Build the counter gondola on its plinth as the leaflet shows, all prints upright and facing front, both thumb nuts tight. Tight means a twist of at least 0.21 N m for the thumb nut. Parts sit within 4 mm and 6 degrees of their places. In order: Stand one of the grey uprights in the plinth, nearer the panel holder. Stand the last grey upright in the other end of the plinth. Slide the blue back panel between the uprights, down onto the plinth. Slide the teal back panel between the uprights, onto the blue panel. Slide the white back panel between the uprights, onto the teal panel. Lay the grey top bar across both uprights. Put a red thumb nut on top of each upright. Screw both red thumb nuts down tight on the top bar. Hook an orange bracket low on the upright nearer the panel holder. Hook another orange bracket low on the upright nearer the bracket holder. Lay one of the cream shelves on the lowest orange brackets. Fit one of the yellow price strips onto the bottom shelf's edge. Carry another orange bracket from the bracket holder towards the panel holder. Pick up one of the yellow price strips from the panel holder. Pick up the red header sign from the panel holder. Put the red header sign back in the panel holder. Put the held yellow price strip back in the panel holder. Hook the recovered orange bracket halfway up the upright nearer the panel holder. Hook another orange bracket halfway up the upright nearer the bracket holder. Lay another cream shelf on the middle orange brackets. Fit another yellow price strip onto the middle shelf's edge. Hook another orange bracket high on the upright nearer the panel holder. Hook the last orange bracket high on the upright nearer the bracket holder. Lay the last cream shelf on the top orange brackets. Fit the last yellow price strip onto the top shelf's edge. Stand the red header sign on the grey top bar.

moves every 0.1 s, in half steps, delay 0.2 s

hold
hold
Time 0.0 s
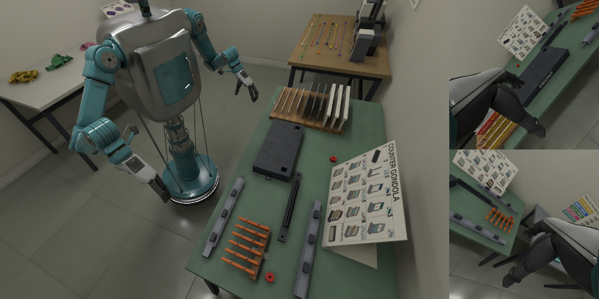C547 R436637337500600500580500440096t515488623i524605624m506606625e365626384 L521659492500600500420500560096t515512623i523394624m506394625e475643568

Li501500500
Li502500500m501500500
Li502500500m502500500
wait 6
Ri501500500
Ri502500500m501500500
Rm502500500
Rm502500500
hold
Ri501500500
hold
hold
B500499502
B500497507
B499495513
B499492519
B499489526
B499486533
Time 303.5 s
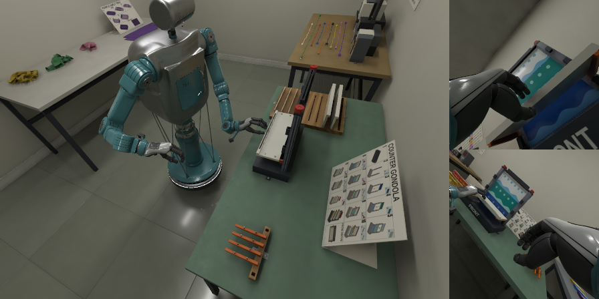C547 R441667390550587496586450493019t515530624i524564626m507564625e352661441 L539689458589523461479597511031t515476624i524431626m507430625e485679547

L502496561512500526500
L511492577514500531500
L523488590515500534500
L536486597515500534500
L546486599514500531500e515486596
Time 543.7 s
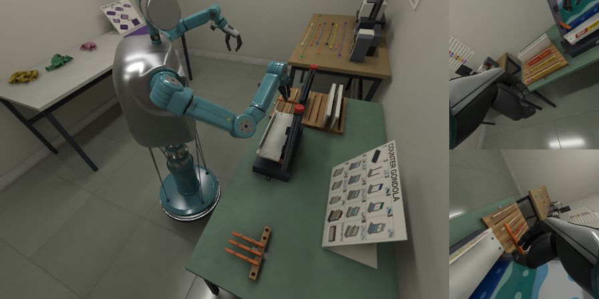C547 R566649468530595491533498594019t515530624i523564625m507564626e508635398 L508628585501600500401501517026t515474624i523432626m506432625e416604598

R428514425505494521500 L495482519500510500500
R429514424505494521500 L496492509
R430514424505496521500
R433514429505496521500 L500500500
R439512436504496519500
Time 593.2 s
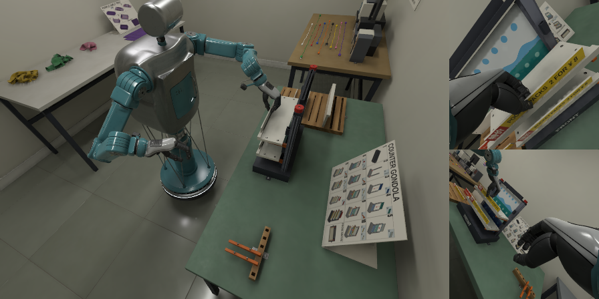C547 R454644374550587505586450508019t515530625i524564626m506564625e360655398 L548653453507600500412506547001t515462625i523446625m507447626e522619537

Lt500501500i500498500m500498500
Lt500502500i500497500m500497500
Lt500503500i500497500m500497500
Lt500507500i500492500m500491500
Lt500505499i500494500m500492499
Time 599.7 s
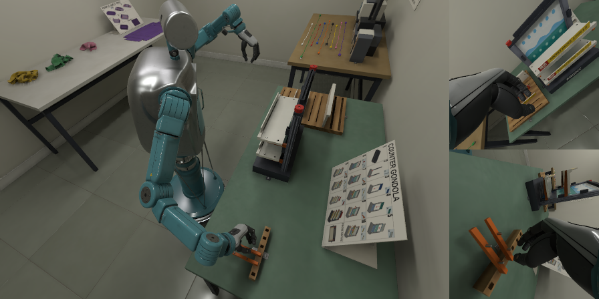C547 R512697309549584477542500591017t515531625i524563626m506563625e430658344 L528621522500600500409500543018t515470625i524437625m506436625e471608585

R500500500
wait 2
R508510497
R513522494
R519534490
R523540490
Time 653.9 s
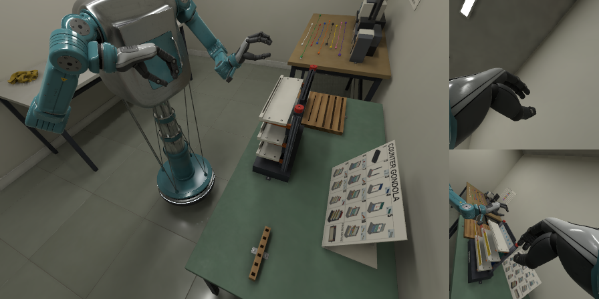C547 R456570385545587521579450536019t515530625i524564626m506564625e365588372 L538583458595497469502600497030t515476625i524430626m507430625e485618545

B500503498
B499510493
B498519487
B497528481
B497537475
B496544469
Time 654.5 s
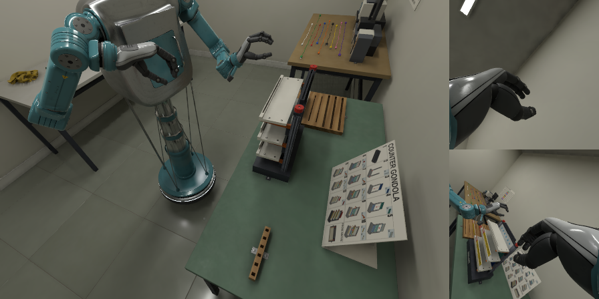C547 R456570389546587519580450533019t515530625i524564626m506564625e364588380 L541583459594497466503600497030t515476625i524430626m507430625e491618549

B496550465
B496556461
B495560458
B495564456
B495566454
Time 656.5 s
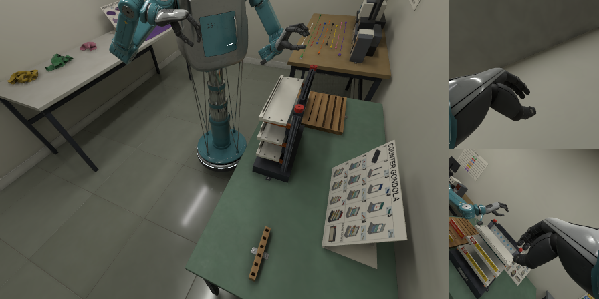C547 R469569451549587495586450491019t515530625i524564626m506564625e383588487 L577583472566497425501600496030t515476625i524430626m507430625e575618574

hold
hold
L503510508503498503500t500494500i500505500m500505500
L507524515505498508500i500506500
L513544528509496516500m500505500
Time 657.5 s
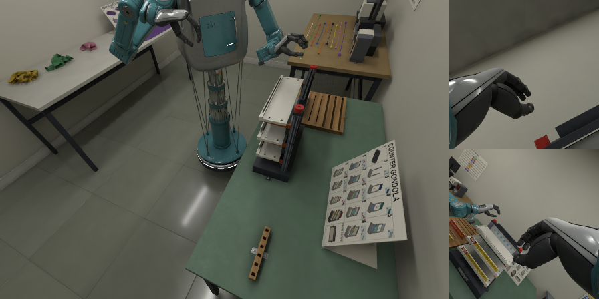C547 R469569451549587495586450491019t515530625i524564626m506564625e383588487 L582601484568521429478597508017t515469624i524437626m507437625e573621588

L528582560518492532500e505494560
L530580561518494532500e505490560
L528582560518494532500e508486559
L530582561518494532500
L530582561518496532500
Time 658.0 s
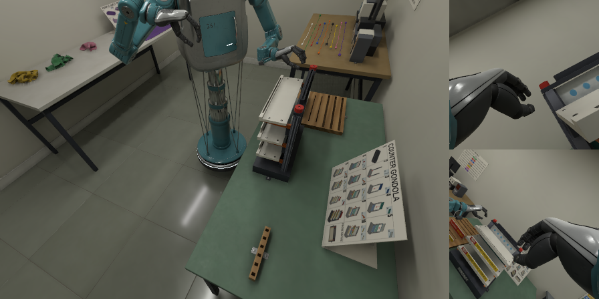C547 R469569451550587495586450491019t515530625i524564626m506564625e383588487 L589625501560551439449584520018t515470625i524437626m507437625e574619604

L530584561519496533500
L530584561519496533500
L528584560518498532500e525464542
L529584558518498532500e527462536
L529586558518498532500e525462531
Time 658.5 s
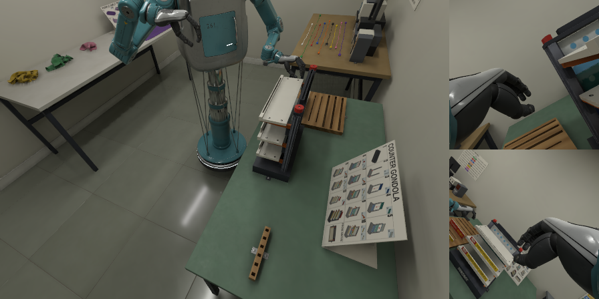C547 R469569451550587495586450491019t515530625i524564626m506564625e383588487 L596648518542576450426560530018t515470625i524437626m507437625e578612618

L530586556518500532500e525462524
L530588556518500532500e525464518
L529588554518500532500e524470511
L527590553518502532500e519476505
L525588548516504530500e518482498
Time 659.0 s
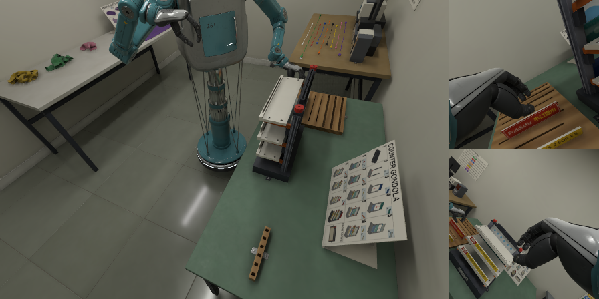C547 R469569451549587495586450491019t515530625i524564626m506564625e383588487 L603675535513593465411527537018t515470625i524437626m507437625e584602624

L522584543515504529500
L519570535512504524500
L515554527510504519500
L510538519506502511500
L506522511504500506500
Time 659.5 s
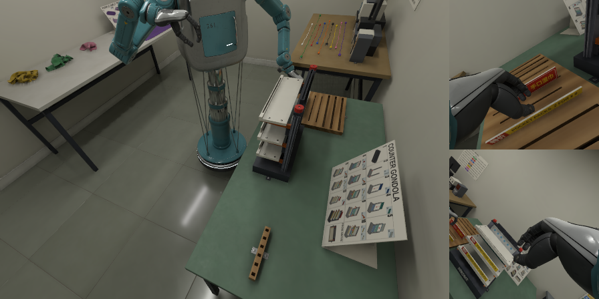C547 R469569451549587495586450491019t515530625i524564626m506564625e383588487 L607693545492596474409504542018t515470625i524437626m507437625e587600622

L502510505
hold
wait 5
L497502501
hold
hold
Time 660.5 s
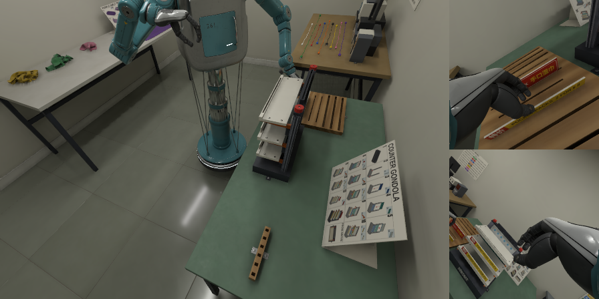C547 R469569451549587495586450491019t515530625i524564626m506564625e383588487 L608696546490597476409501542018t515470625i524437626m507437625e587601621

hold
L500512500499502502500
L499526497
L499542497
L498550499
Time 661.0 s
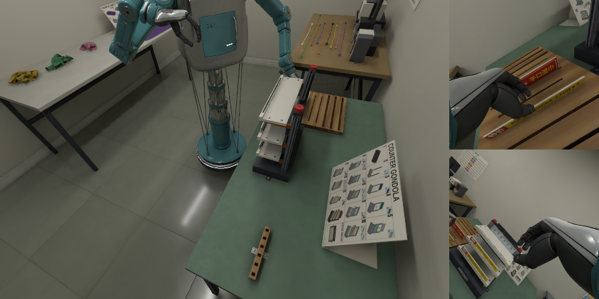C547 R469569451549587495586450491019t515530625i524564626m506564625e383588487 L607699546489596476410500543018t515470625i524437626m507437625e586603621

L500540500
L500524500
L500512500
hold
hold
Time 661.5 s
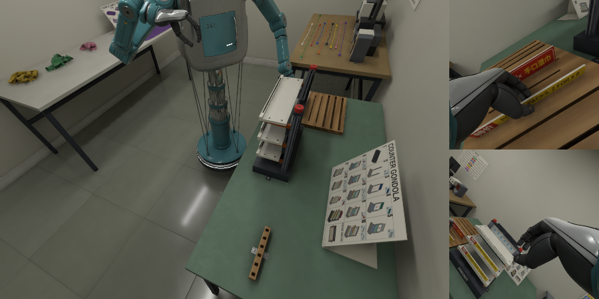C547 R469569451549587495586450491019t515530625i524564626m506564625e383588487 L607708546489596476410500543018t515470625i524437626m507437625e581610617

hold
Lt500494500i500506500m500505500
hold
Li500506500m500505500
Lt500495500i500506500m500505500
Lt500495500i500506500m500505500
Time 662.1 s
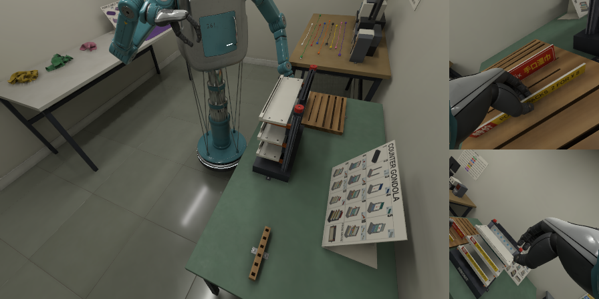C547 R469569451549587495586450491019t515530625i524564626m506564625e383588487 L607708546489596476410500543008t515465625i524442626m507441625e581610617

Lt500495500i500506500m500505500
Lt500498500i499503499m500501500
Lt501494498i499504498m500502499
Lt501490496i498506497m499504497
L497502501t501489496
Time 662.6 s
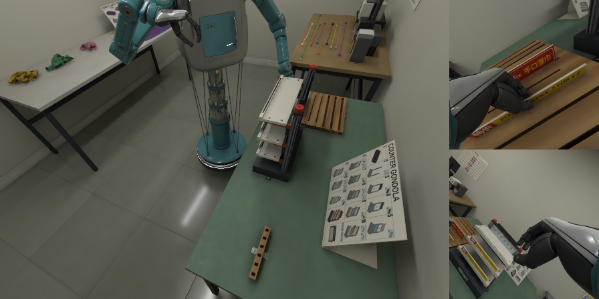C547 R469569451549587495586450491019t515530625i524564626m506564625e383588487 L607708546489596476410500543002t515463625i524447626m507445626e581610617

Li499504498
Li499504498
L497496501i499504498
L497488501e514486503
L497474501
L499458502
L499452502
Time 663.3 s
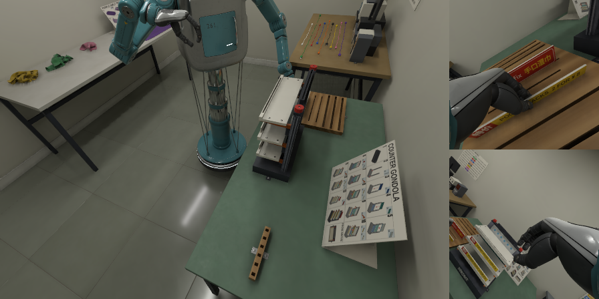C547 R469569451549587495586450491019t515530625i524564626m506564625e383588487 L607706545489596476410500543001t515462625i524447626m506446625e583607618

L499454502i499504498m500502500
L500462500
L501474498
L501486498
hold
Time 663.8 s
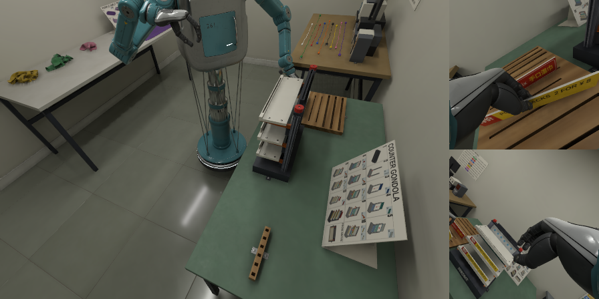C547 R469569451549587495586450491019t515530625i524564626m506564625e383588487 L607695546489596476410500543001t514462625i523449626m506445626e588600622

hold
hold
R490504498500504500500 L492492499500500504500i500502499m500504498
R480512497500508500500 L479480498503500510500
R460522493500514500500 L461460500504502517500
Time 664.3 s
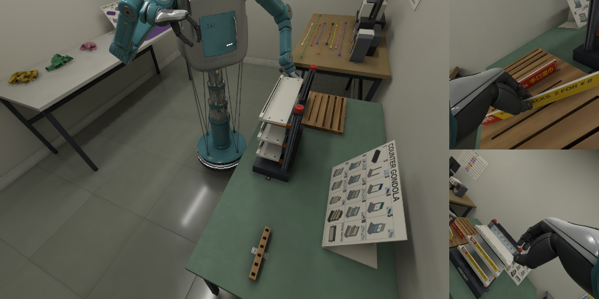C547 R468570451549587494586450490019t515530625i524564626m506564625e383588487 L606694546488596476410499543001t514462625i523449626m506445626e589599622

R442532491500520500500 L445442498504502523500
R427540489500526500500 L434430494506502528500
R417546488500530500500 L430424488508504531500
R415548487500532500500 L432420481508506531500
R415548487499530502500 L435418473506506528500
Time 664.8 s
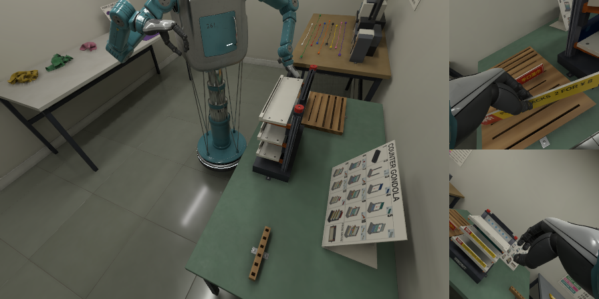C547 R452579448548586484582450473019t515530625i524564626m506564625e372593502 L591678544467592480413478544000t514462625i524449626m507445626e598585622

R421544487501528503500 L439416464507506526500t504489497i499501499
R430540488502526501500 L444414457507506526500
R442534489500522500500 L448414450506506524500
R454526491499518502500 L453416444506506519500
R470518495499512502500 L457418439505506515500
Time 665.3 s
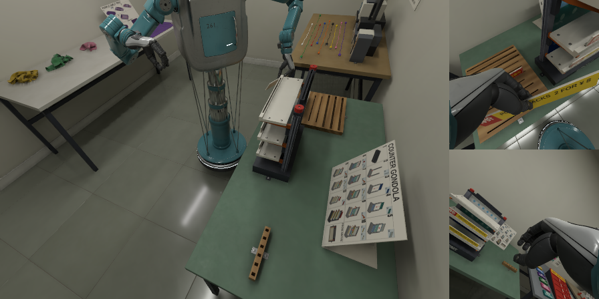C547 R431590443542586472572449453019t515530625i524564626m506564625e371603518 L573653533444582488424455546001t514463625i523449626m507445625e603576616

R482510497500506500500 L461420434505506515500e499544446
L463422428506506513500e497550430
L467424423505506508500
L469426420504506506500
R500502500 L471430418505504504500
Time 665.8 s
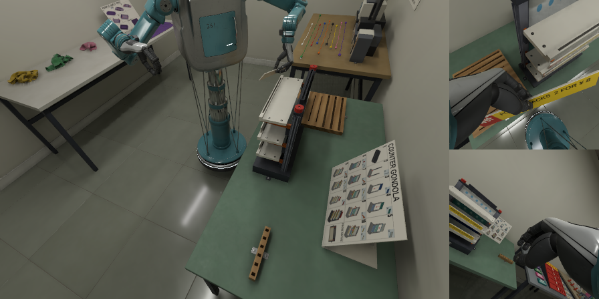C547 R427592443541586471570450450019t515530625i524564626m506564625e371604521 L564634517436577495431446548001t514462625i523449626m507445625e603588601

L473434413504502500500
L477436410504500495500
L477440408505498493500
L476444405505496491500
L476450401505494487500e470446382
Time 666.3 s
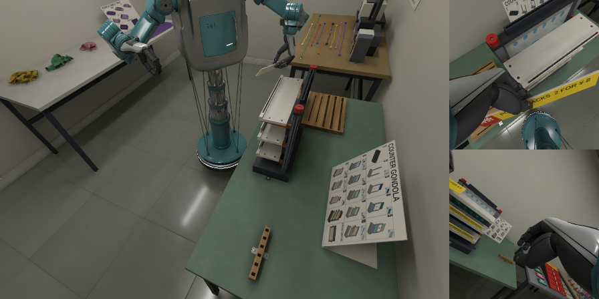C547 R427592443541586471570450450019t515530625i524564626m506564625e371605521 L558616493437577500431444546001t514462625i523449626m507445625e597593568

L476456399505490481500e472422389
L476466399504486474500e458424396
L475478403504482472500e443430403
L476492418503480471500e435444417
L478504434503478471500e431464433
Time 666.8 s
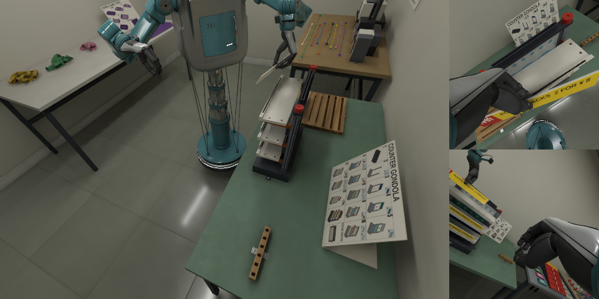C547 R427592443541586471570450450019t515530625i524564626m506564625e371605521 L552606467452588500418455535001t514462625i523449626m507445625e587576538

L480512452503480475500e439478451
L486518465503484482500e452482464
L493532474503488493500e467488479
L499542480504492501500e477500487
L504536489504494506500
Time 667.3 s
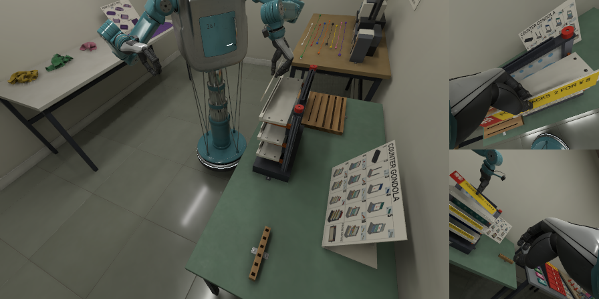C547 R427592442541586471570450450019t515530625i524564626m506564625e371605521 L549610454469595498407470520001t514462625i523449626m507445625e572568525

L504526495502498505500
L501512498501500503500
L500504500t504489496m499505497
hold
hold
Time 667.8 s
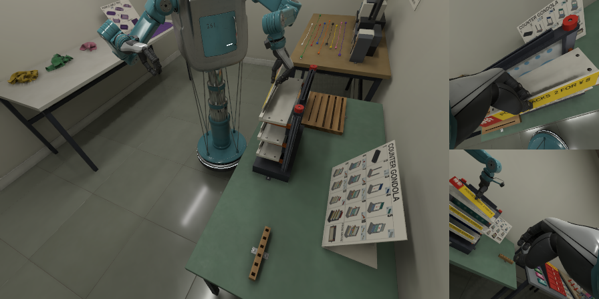C547 R427592443541586471570450450019t515530625i524564626m506564625e371605521 L549616453467594499407467517001t514462625i523449626m506445625e570570525

Li500501499m500503499
hold
hold
L502502501497502501500
L502502501496504505500
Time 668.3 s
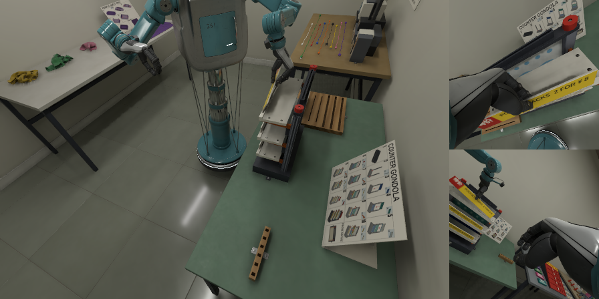C547 R427592443541586471570450450019t515530625i524564626m506564625e371605521 L549616453466594499407467517001t515463624i524448626m506445625e571570525

L504504501493506506500
L506504502493506506500
L503504503494506504500
L503504503497504503500
L502506501
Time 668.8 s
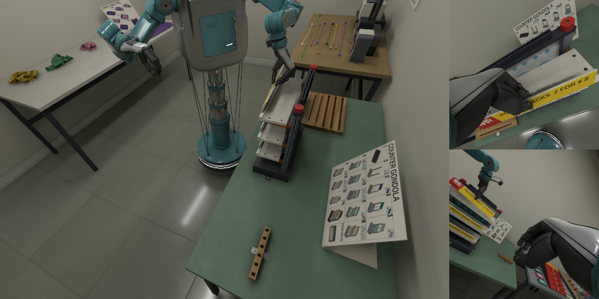C547 R427592443541586471570450450019t515530625i524564626m506564625e371605521 L550617453462593496410464524001t515462624i524448626m506445625e575572528

L503510499
L506512496
L508512495
L508510497
L507506498
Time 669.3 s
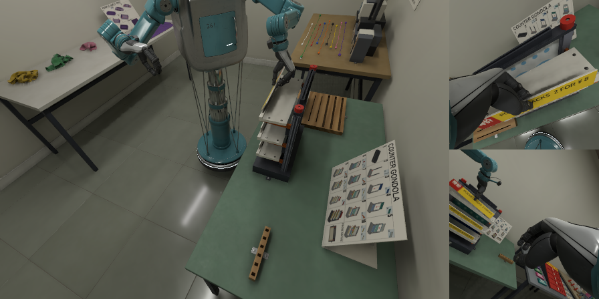C547 R427592443541586471570450450019t515530625i524564626m506564625e371605521 L551620452462592496410464524001t515462624i524448626m506445625e575573528

L508504497
L506504496499500497500
L497502501494500489500
L490500505490502481500
L489498506488502476500
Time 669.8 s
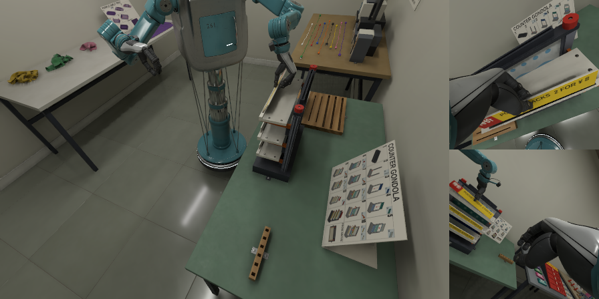C547 R427592442541586471570450450019t515530625i524564626m506564625e371605521 L552621452465593494409467525001t515462624i524448626m506445625e575574528

L487498506488502474500
L487500506488502476500
L488502504489502479500
L488504504491502479500
L488504504492502482500
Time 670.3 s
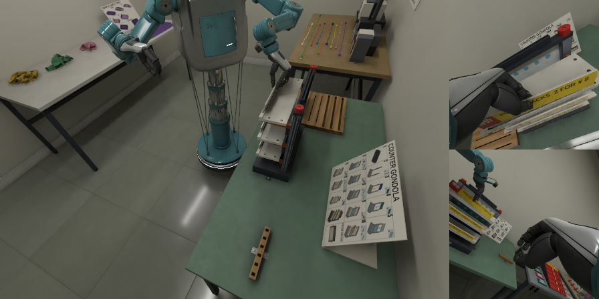C547 R427592443541586471570450450019t515530625i524564626m506564625e371605521 L550621453486598484405491529001t515462624i524448626m506445625e574575528

L489506500494502489500
L493510495495500496500
L497512497493500502500e503502503
L499512502492500503500
L502512505492500503500
